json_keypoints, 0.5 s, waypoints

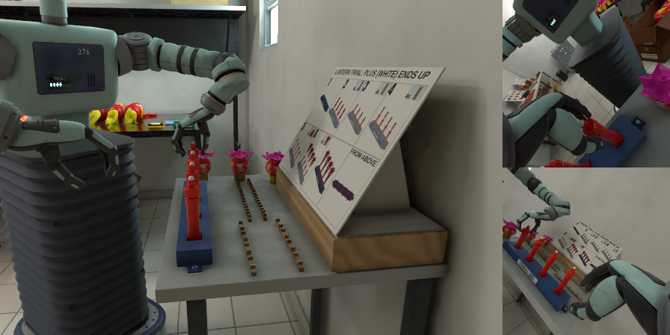R 622 -248 957, -2 45 -89, 47 79 39, 30, tips 13 18 105, 18 60 105, 4 61 105. L 457 102 903, -1 0 -100, 74 67 0, 37, tips 13 -15 104, 18 -64 105, 3 -65 106. Base. Camera 1096 -493 1107, -58 76 -28, 79 61 0
{"right": {"points": [624.6, -301.8, 1064.3, 610.4, -267.8, 947.3, 634.3, -227.8, 967.0], "thumb": [13.0, 17.6, 104.5], "index": [18.1, 60.5, 105.3], "middle": [3.9, 60.8, 105.4]}, "left": {"points": [457.4, 101.0, 1023.2, 477.8, 120.9, 903.2, 435.7, 82.4, 903.2], "thumb": [12.9, -14.5, 104.3], "index": [17.6, -63.8, 105.4], "middle": [3.5, -64.6, 105.6]}, "base": [0.0, 0.0, 0.000]}

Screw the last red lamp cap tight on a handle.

{"right": {"points": [624.5, -301.8, 1064.4, 610.3, -267.8, 947.4, 634.1, -227.9, 967.0], "thumb": [13.1, 17.0, 104.6], "index": [18.1, 60.0, 105.4], "middle": [3.9, 60.4, 105.4]}, "left": {"points": [456.3, 101.8, 1024.0, 454.1, 130.8, 904.1, 458.2, 73.9, 903.8], "thumb": [13.0, -15.3, 104.3], "index": [17.5, -63.8, 105.4], "middle": [3.5, -64.7, 105.6]}, "base": [-0.3, 0.6, -0.001]}
